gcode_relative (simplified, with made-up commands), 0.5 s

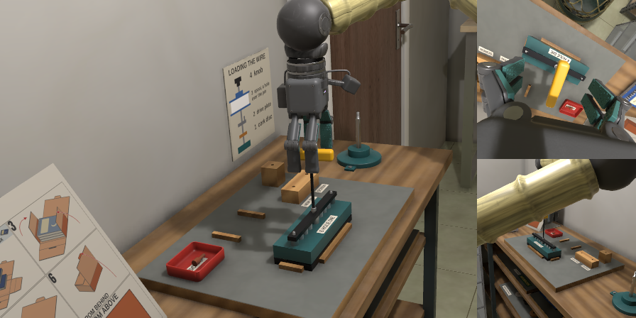R 581 -18 186, 0 0 -100, -16 99 0, 107. Base. Camera 191 883 568, 48 -80 -36, -87 -48 -10

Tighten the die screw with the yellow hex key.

G91 G1 X0.1 Y0.3 Z-0.4 A0.0 B0.0 C0.1 S13.4
